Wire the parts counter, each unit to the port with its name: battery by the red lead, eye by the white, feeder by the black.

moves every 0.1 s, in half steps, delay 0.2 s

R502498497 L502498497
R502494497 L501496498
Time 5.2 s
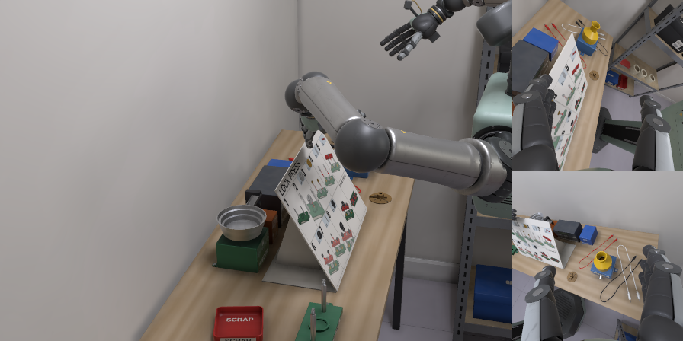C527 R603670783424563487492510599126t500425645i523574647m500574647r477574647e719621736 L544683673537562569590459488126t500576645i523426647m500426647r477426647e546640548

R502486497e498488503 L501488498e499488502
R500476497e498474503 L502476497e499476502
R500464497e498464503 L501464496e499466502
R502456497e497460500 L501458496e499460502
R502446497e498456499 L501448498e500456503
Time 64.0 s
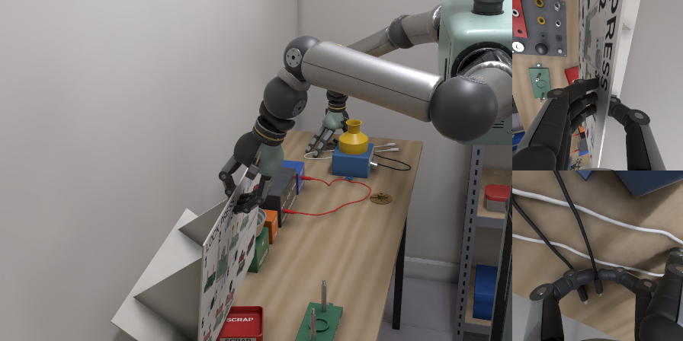C527 R564767818499600501413500451003t500487628i523599632m500507630r477598633e610653776 L487666549460591510412458522000t500509644i523493646m500493646r477494646e577605502

R503496498i500494505r500494505
R504492499r500495504
R504488499t500503499
R504482499i500497502
R503478498m500496498
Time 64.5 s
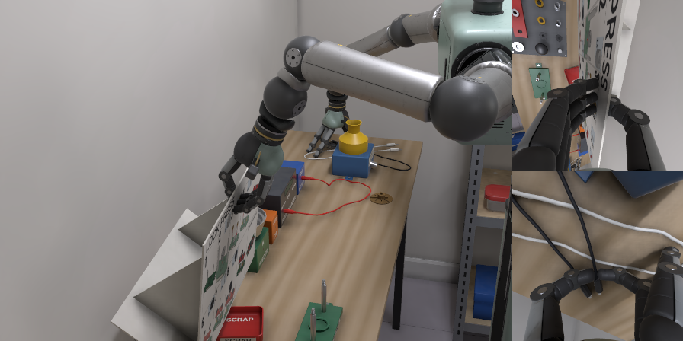C527 R564766818499600501413500451002t500487628i523594637m500507630r477593637e611652777 L487666549460591510412459522000t500509644i523493646m500493646r477494646e577605502

R502478499
R502480499
R502480499
R502488499
hold
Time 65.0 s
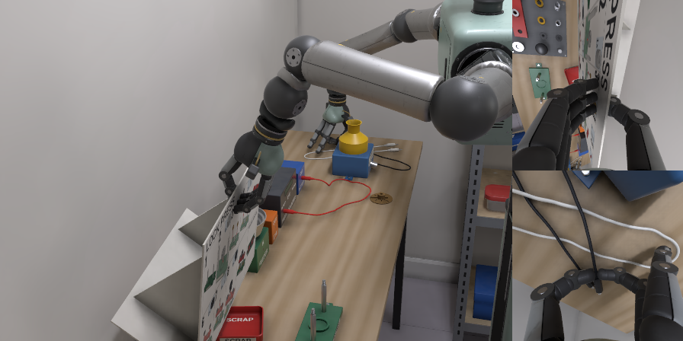C527 R564761818500600501413500451002t500488628i523588640m500507630r477592638e613649778 L487666549460591510412458522000t500509644i523493646m500493646r477494646e577605502

hold
hold
R488468497508494504500t500506497i500504497m500491495r500501499
R472436496516490508500t500510495m500485491
R465416496518486511500t500512493i500503498m500482488r500499500
R458408491522484513500i500502499
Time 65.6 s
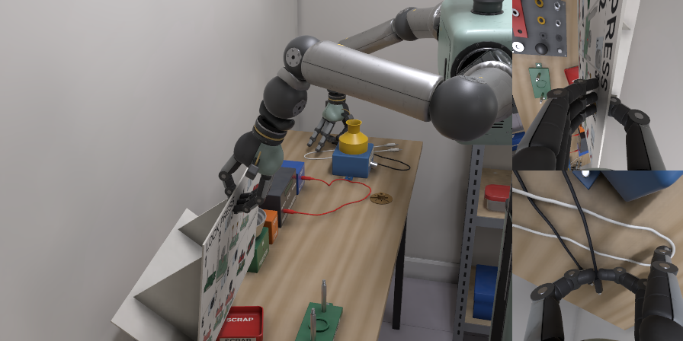C527 R563758818498600503414500449002t500488628i523588640m500507630r477591638e615646779 L487666549460591510412459522000t500509644i523493646m500493646r477494646e577605502

R461408474522482513500t500512493i500501499m500482488r500501500
R464414455520480513500
R476436431516482511500i500499500r500502499
R487454410510482507500i500496502
R495470396508482504500i500495503r500498501
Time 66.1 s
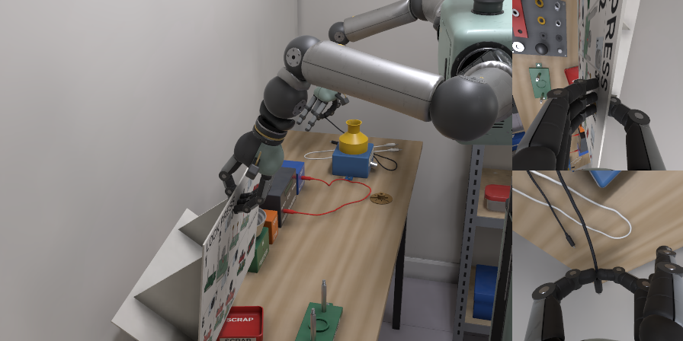C527 R551734813485597521423502437000t500489628i523589640m500506630r477588641e627633782 L487666549460591510412458522000t500509644i523493646m500493646r477494646e577605502

R500478393505484504500i500494503m500481487r500499501
R501480394504484502500
R501482394504484502500t500512493i500496502r500498501
R504498395501484502500i500496502r500499500
R508518397500484500500
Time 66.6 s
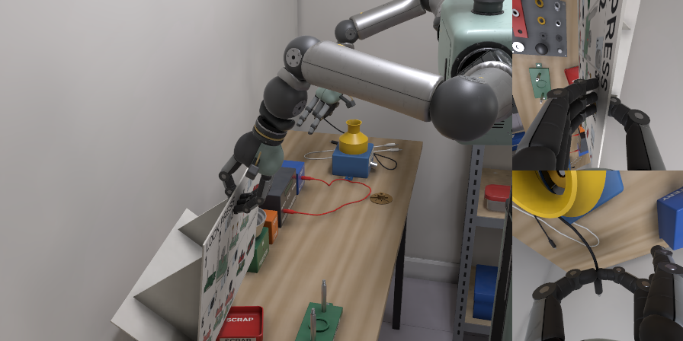C527 R549726786477594526434504425000t500490628i523582643m500506630r477588641e632628783 L487666549460591510412458522000t500509644i523493646m500493646r477494646e577605502

R511538404496482498500t500512492m500480486r500498501
R513552410491482494500r500496502
R515556414484482489500
R515556414480480487500i500499500r500496502e465534494
R515556414478478487500
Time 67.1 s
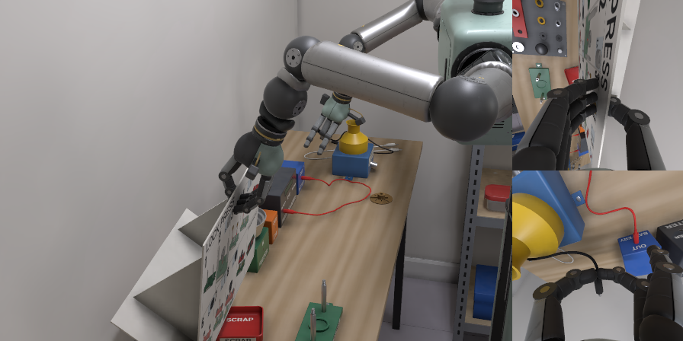C527 R550732759474594520447503415000t500490629i523579645m500506631r477585642e627635782 L487666549460591510412458522000t500509644i523493646m500493646r477494646e577605502

R512556413476480488500r500497501
R515556414478480487500
R513552418478480487500r500497501
R511544432482484489500
R510534447486488491500
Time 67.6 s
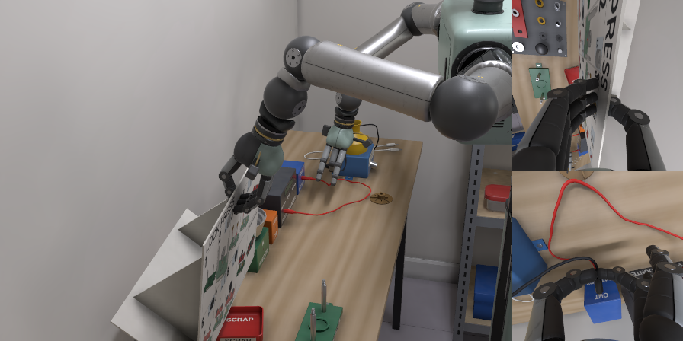C527 R554748734485599496464491407000t500490629i523578645m500506631r477580644e617646780 L487666549460591510412458522000t500509644i523493646m500493646r477494646e577605502

R507518472492494496500
hold
R501498502
hold
hold
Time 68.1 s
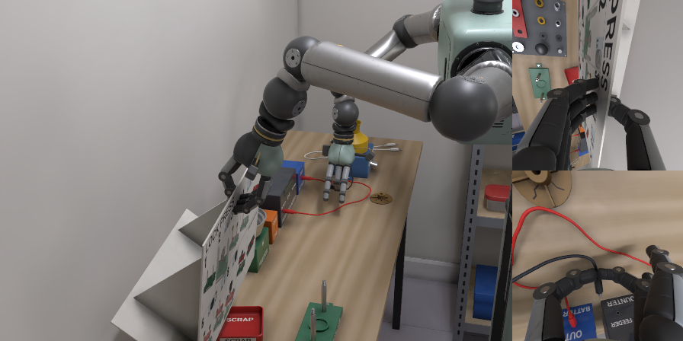C527 R556756722492598484471483406000t500490629i523578645m500506631r477578645e613653777 L487666549460591510412458522000t500509644i523493646m500493646r477494646e577605502

hold
Lm500512494r500511495
R502500503
hold
hold
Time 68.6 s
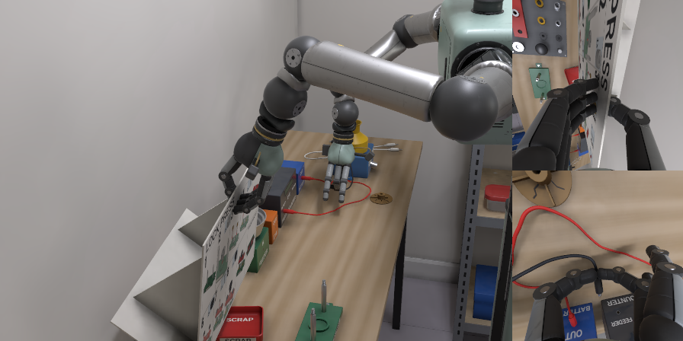C527 R556756722492598484471483406000t500490629i523578645m500506631r477578645e613652777 L487666549460591510412458522000t500509644i523493646m500493646r477494646e577605502

hold
R479498486499500496500
R456498471498502494500
R434498469497502492500
R426502475498502491500
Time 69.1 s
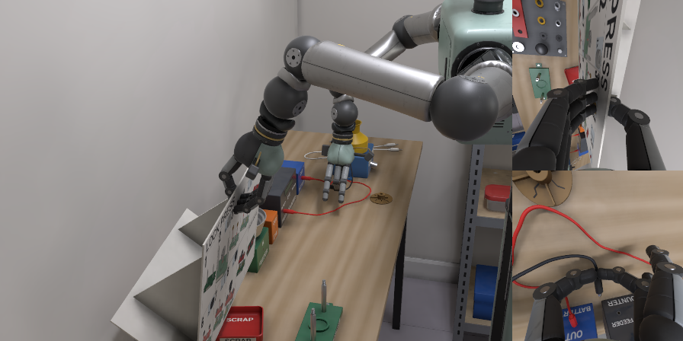C527 R554756721493598484471483406000t500490629i523578645m500506631r477578645e610654776 L487666549460591510412458522000t500509644i523493646m500493646r477493646e577605502

R438506491499502496500e438514471
R454506505e461506482
R476502508
hold
hold
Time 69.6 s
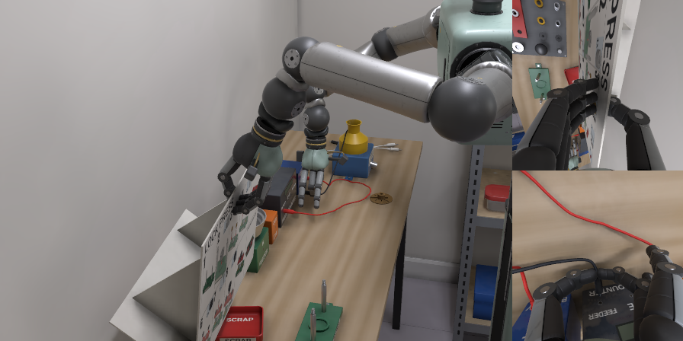C527 R537758717498598482468483407000t500490629i523578645m500506631r477578645e595660769 L486666548460591510412459522000t500509644i523493646m500493646r477493646e577605502

hold
R495498504
R490496507500502500500
R492496506
R495500504
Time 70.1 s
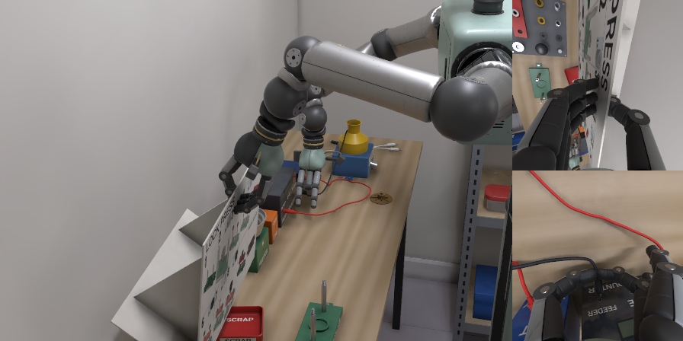C527 R536758718498598482468483407000t500490629i523578645m500506631r477578645e594660768 L487666549460591510412458522000t500509644i523493646m500493646r477493646e578605502

R497504502
R496504501
R496502501
R494500502
R495498504
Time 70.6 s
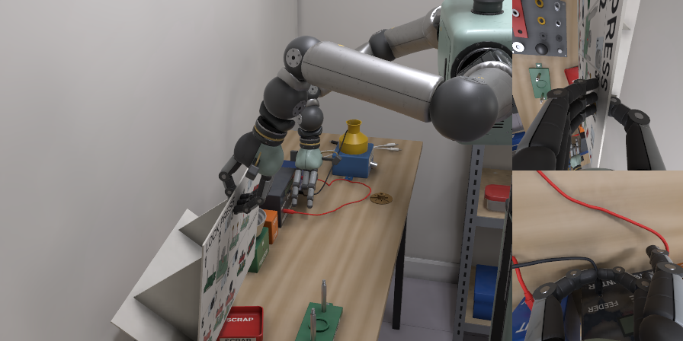C527 R534758718498598482468483407000t500490629i523578645m500506631r477578645e593660767 L487666549460591510412458522000t500509644i523493646m500493646r477493646e578605502

R495496504500500500500
R495496504
hold
hold
R492494503501500504500
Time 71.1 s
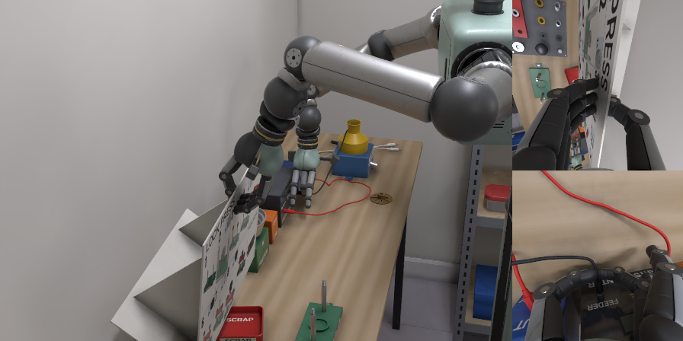C527 R532758719498598482468483407000t500490629i523578645m500506631r477578645e592660767 L487666549460591510412458522000t500509644i523493646m500493646r477493646e578605502

R488492504502502506500
R485492504503502508500
R482492506503502510500
R480492507503502510500
R480492507502502509500
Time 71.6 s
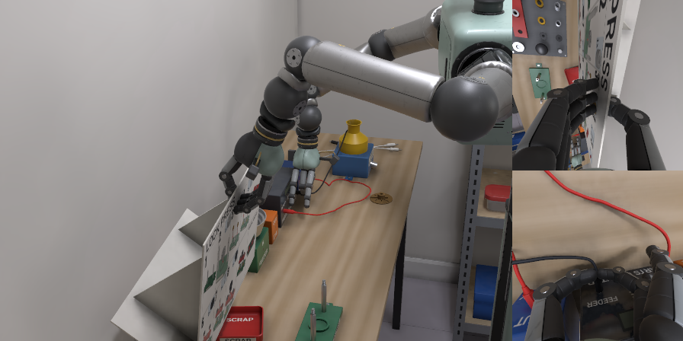C527 R531758719496599484468483407000t500490629i523578645m500506631r477578645e592660767 L487666549460591510412458522000t500509644i523493646m500493646r477493646e577605502

R476490508503504510500
R470490510503504510500
R467490512503504510500
R462488513502504513500
R456486515504504515500
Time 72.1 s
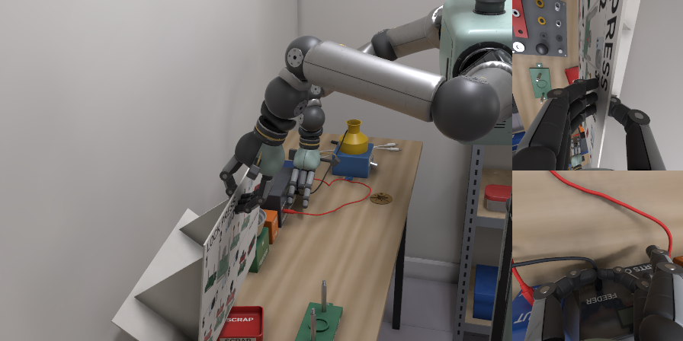C527 R530758719490599486468483407000t500490629i523578645m500506632r477578645e594660768 L487666548460591510412458522000t500509644i523493646m500493646r477493646e577605502

R453486518502504513500
hold
R452486516502504509500
hold
hold
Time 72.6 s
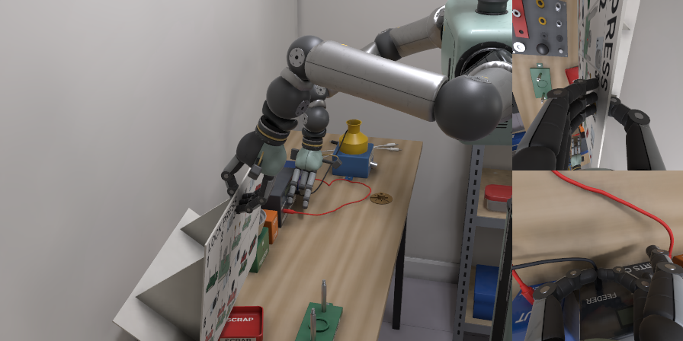C527 R530758719485598487469483407000t500490629i523578645m500506632r477578645e596660768 L488666548459591510412458522000t500509644i523493646m500493646r477493646e577605502

R464488512
R474492509
R485494506
R494496502
R498498501
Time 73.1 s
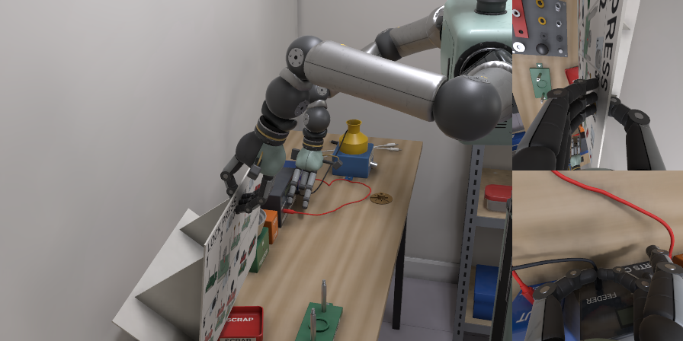C527 R530758719484598488468484407000t500490629i523578645m500506632r477578645e597660769 L487666548460591510412458522000t500509644i523493646m500493646r477493646e577605502

R504498499
hold
hold
hold
hold
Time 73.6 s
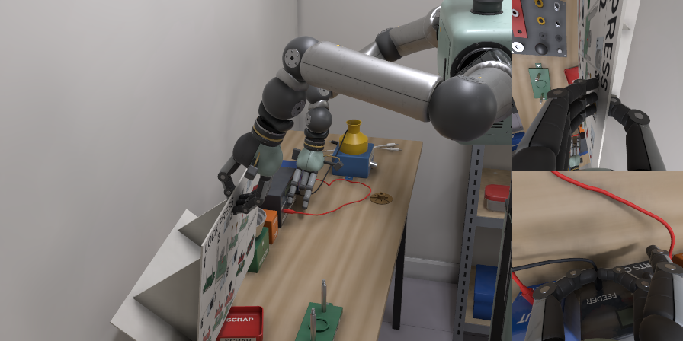C527 R531758719482598488468483407000t500490629i523578645m500506632r477578645e598660770 L486666549460591510412459522000t500509644i523493646m500493646r477493646e577605502

R503498500t500512492i500502499m500482486r500502499
R500500500t500504496i500512494m500493493r500511494
Rt500495499i500518490m500506498r500519489
Rt500492500i500516490m500510499r500516491
Rt500491501i500513491m500511500r500513491
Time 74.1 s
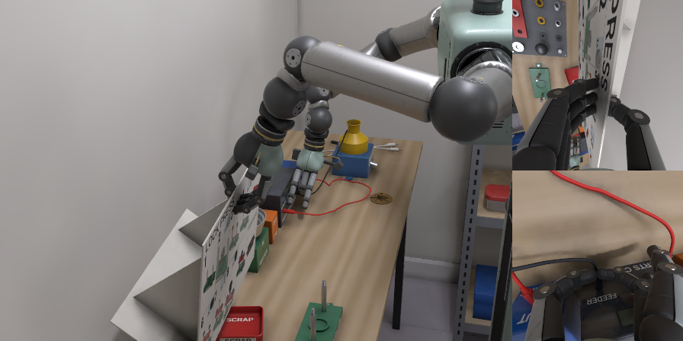C527 R531758719482598488468483407000t500490629i523581644m500507631r477581644e598660770 L487666549460591510412458522000t500509644i523493646m500493646r477493646e578605502

Rt500494501i500509492m500507501r500509493
Rt500497500
R506494501
R518468497504502509500
R529440496506506518500
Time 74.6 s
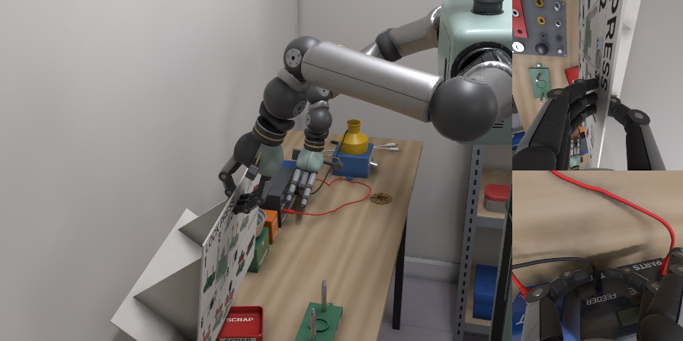C527 R530759719482598488468483407018t500481629i523601630m500517630r477601631e598660770 L487666549460591510412458522000t500509644i523493646m500493646r477493646e578605502

R544424505506516518500
R554422519502526513500
R553434540496538505500
R550450557491548494500
R547458562490552490500
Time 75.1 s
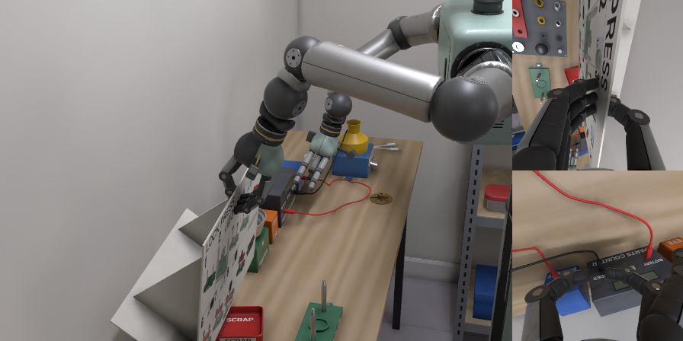C527 R539743721469595495459482411018t500481629i523602629m500517630r477603629e610652777 L487666549460591510412458522000t500509644i523493646m500493646r477493646e578605502

R548460564490552490500
R550458563490552490500
R552458563491552492500
R550458563492554493500
R548460561492554493500
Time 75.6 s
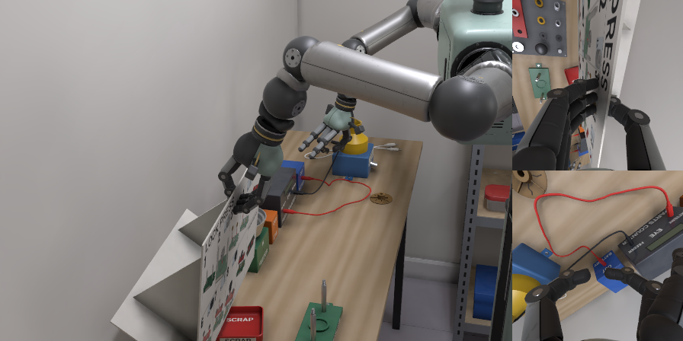C527 R552730737475597501421480442018t500481629i523602629m500517630r477603629e624637782 L487666549460591510412459522000t500509644i523493646m500493646r477493646e577605502

R547460562495552494500
R547458562495552494500
R550458563495554494500
R550462563495554494500e546464491
R551474562495552494500
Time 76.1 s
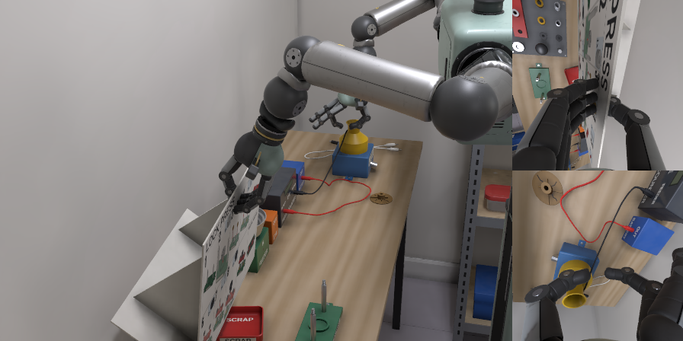C527 R565719755483598506402483489018t500481629i523602629m500517630r477603629e638622782 L487666549460591510412458522000t500509644i523493646m500493646r477493646e577605502

R554486565496554495500
R556500565498552497500
R559508566499552496500
R558512564502554496500
R555516564503554498500
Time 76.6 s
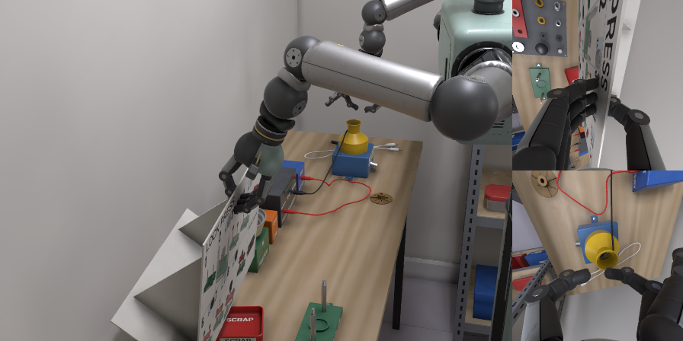C527 R579713773491599510409488539018t500481629i523602629m500517630r477603629e651611779 L487666549460591510412458522000t500509644i523493646m500493646r477493646e577605502

R553526560504552499500
R548538557504552499500
R544550555506554501500
R538558551507552502500
R536560551508552501500
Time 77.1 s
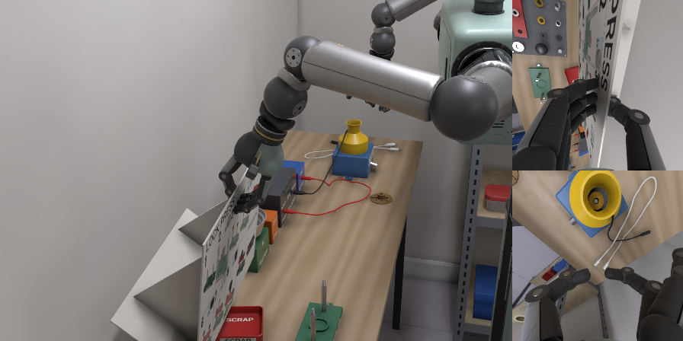C527 R594720790500599515440488579018t500481629i523602629m500517630r477603629e655607776 L487666549460591510412458522000t500509644i523493646m500493646r477493646e577605502

R537562550507554500500
R536560548508552501500
R533556548508550501500e480536510
R526540535506536501500e495542506
R514522519503520500500e511542502
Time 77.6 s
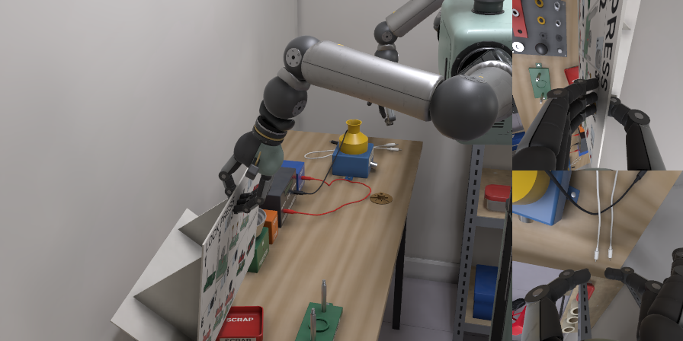C527 R604737804508598520486482597018t500481629i523602629m500517630r477603629e650613779 L487666549460591510412458522000t500509644i523493646m500493646r477493646e577605502

R510512513503514500500e519540498
R510512510503512500500e518542497 Le500500500
R508512507501508502500e515532496
R502506503501504502500e506514498
hold
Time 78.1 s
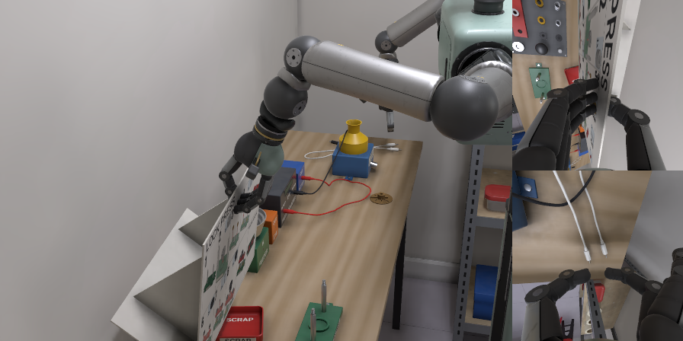C527 R609744811513597521509478597018t500481629i523602629m500517630r477603629e652624779 L487666549460591510412458522000t500509644i523493646m500493646r477493646e577605502

hold
hold
hold
hold
R502498496
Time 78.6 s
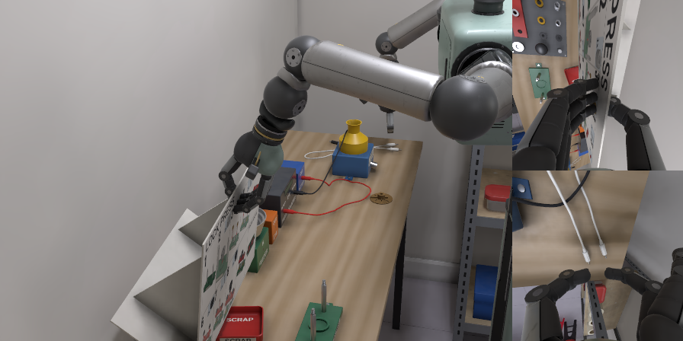C527 R609745811512597521511478597018t500481629i523602629m500517630r477603629e653626779 L487666549460591510412458522000t500509644i523493646m500493646r477493646e577605502

hold
hold
hold
R502518496490494500500
R503542490480488500500
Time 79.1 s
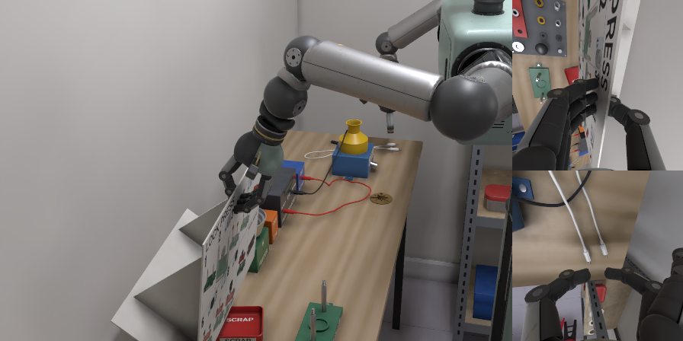C527 R609745811512597521511478597018t500481629i523602629m500517630r477603629e653626779 L487666549460591510412458522000t500509644i523493646m500493646r477493646e577605502

R502560489476484501500i500500501
R502568489474484502500
R502564493481488502500
R502556496490492500500
R503540498t500501500
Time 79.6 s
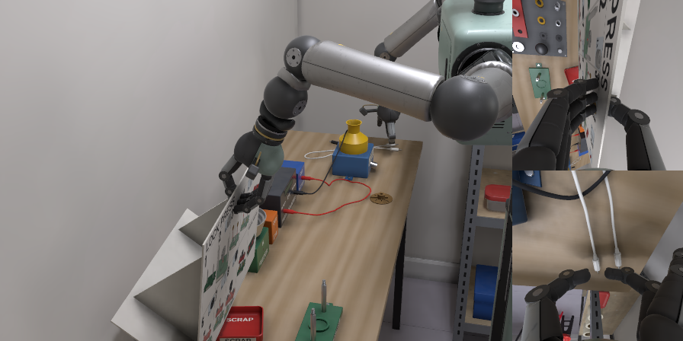C527 R609757808511599505500495600019t500481629i523603629m500517630r477603629e643629781 L487666549460591510412458522000t500509644i523493646m500493646r477493646e577605502

R502524499
R502516496i500500499
hold
Ri500501499m500501503
Rm500502504
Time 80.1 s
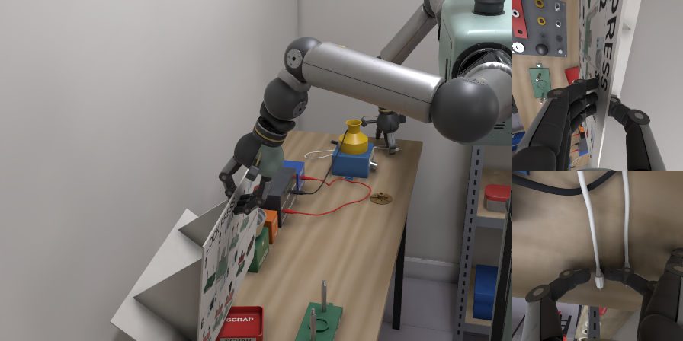C527 R609766808511599502497498600017t500481629i523602630m500516629r477603629e635632782 L487666548460591510412458522000t500509644i523493646m500493646r477493646e577605502

Ri500503498
Rt500502500i500503497m500503504
R500500500497500500500t500505500i500502498m500499502
R496490495502500499500m500496501
R496490495t500505500m500495500
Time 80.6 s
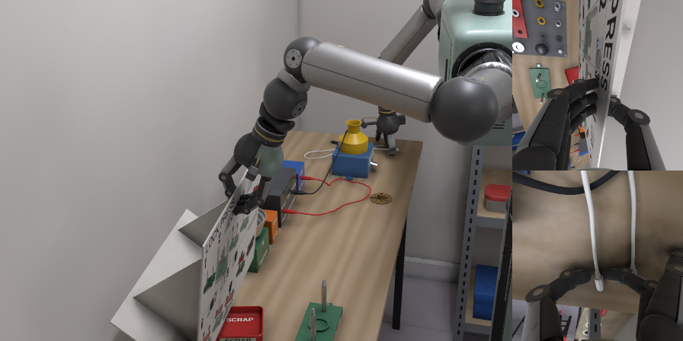C527 R609767807511599502497498600014t500482628i523602630m500514630r477603629e635632782 L487666548460591510412458522000t500509644i523493646m500493646r477493646e577605502

R500494497t500504500m500495500
R502500499t500504500m500495500
R502502499t500499500m500499499
Rt500500499i500497503m500496497r500498502
Rt500501498i500494505r500495504
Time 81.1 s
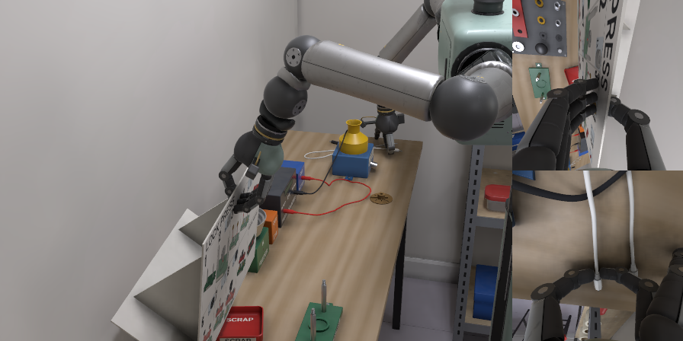C527 R608766807511599503497498600004t500488629i523603629m500509631r477603629e636632782 L487666549460591510412458522000t500509644i523493646m500493646r477493646e577605502

Rt500503498i500494505m500495497r500494505
Ri500494505m500496498r500494505
Rt500502499i500494505r500494505
Ri500494505m500497499r500494504
R502496499i500496503r500498502
